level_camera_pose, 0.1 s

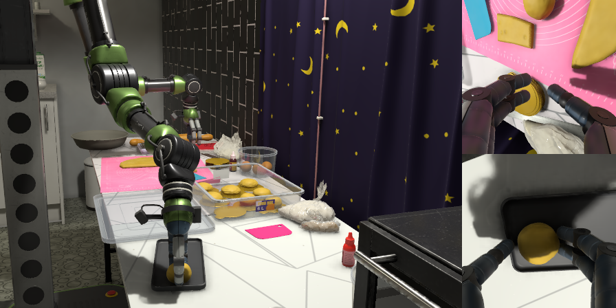R -101 454 914, 0 100 0, -12 0 99, 52, tips 0 -39 145, 12 30 147, -12 29 147. L -141 397 1913, 18 89 -42, -35 46 82, 20, tips 0 19 145, 12 -18 146, -12 -18 146. Base. Camera 1232, 0 22 97, 100 -1 0
R475614478500600500488500599052t500500500i500500500m500500500 L465599728518589458465546582020t500500500i500500500m500500500 B500500500

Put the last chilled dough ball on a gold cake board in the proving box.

R475613478500600500488500599048t500499500i500495500m500495500
